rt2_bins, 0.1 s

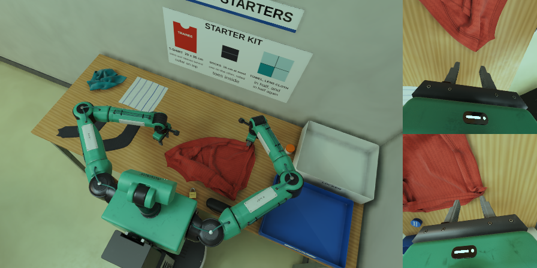R 681 -284 956, 1 1 -100, 100 -6 1, 49. L 480 185 973, 0 0 -100, -99 17 0, 49. Base. Camera -90 -242 2303, 45 16 -88, 37 -93 3

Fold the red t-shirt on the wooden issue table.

0 131 122 127 128 129 131 142 124 126 128 128 128 117 142 128 128 128
